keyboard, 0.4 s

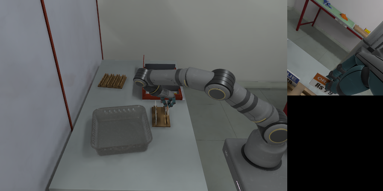R 116 621 852, 7 98 20, 100 -7 -3, 0, tips 13 33 105, 21 43 106, 6 45 106. Base. Camera 731, 0 55 83, 100 0 0

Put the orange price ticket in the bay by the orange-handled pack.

> a1 s1 B -10 -40 0.0
